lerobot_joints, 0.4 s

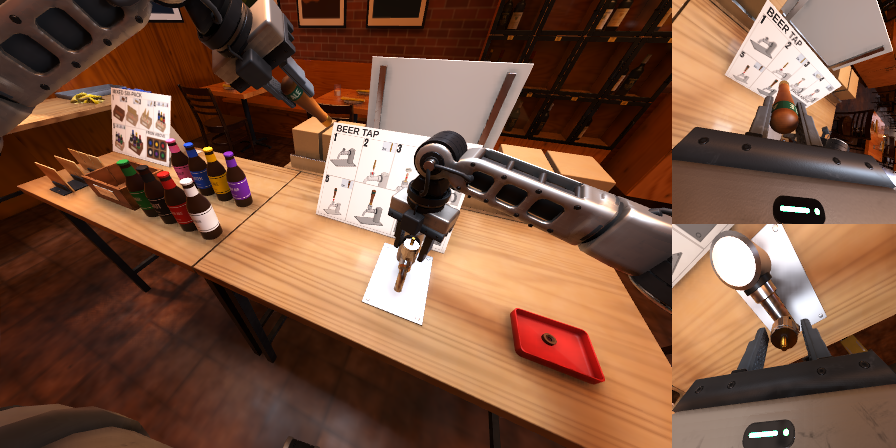R joints 78 19 -78 86 -102 97 95, 473 -53 137, 0 0 -100, -50 -86 0, 46. L joints 103 57 -72 105 -93 71 62, 532 193 405, 66 -36 -67, 0 -88 48, 30. Torso joints 435. Base. Camera 121 21 495, 72 19 -67, 25 -97 0
{"right_j1.pos": 78.2, "right_j2.pos": 19.3, "right_j3.pos": -77.9, "right_j4.pos": 85.7, "right_j5.pos": -101.8, "right_j6.pos": 97.3, "right_j7.pos": 94.6, "right_grip.pos": 42, "left_j1.pos": 102.9, "left_j2.pos": 56.7, "left_j3.pos": -72.0, "left_j4.pos": 104.6, "left_j5.pos": -93.3, "left_j6.pos": 70.9, "left_j7.pos": 62.4, "left_grip.pos": 27, "t1.pos": 435.0, "forward.pos": 0.0, "left.pos": 0.0, "turn_left.pos": 0.0}

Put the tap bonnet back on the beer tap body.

{"right_j1.pos": 80.2, "right_j2.pos": 19.7, "right_j3.pos": -80.8, "right_j4.pos": 85.8, "right_j5.pos": -99.8, "right_j6.pos": 95.2, "right_j7.pos": 42.9, "right_grip.pos": 42, "left_j1.pos": 102.9, "left_j2.pos": 56.7, "left_j3.pos": -72.0, "left_j4.pos": 104.6, "left_j5.pos": -93.3, "left_j6.pos": 70.9, "left_j7.pos": 62.4, "left_grip.pos": 0, "t1.pos": 435.0, "forward.pos": 0.0, "left.pos": 0.0, "turn_left.pos": 0.0}
